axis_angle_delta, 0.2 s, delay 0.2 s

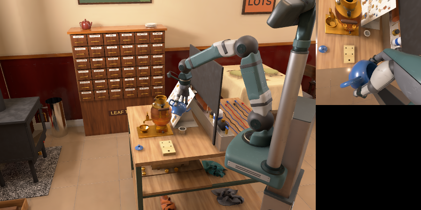R 510 -3 342, -6 60 -80, 6 -80 -60, 84, tips 16 -1 124, 21 99 126, 4 96 126. Base. Camera -195 1096 974, 56 -71 -43, -79 -61 -1

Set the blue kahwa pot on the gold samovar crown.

position: 0.0 0.1 0.1; gripper: 6.9; thumb: 0.1 1.3 0.1; index: -0.1 -0.5 0.1; middle: 0.0 -0.3 0.0
base: -0.1 0.0 -9.1
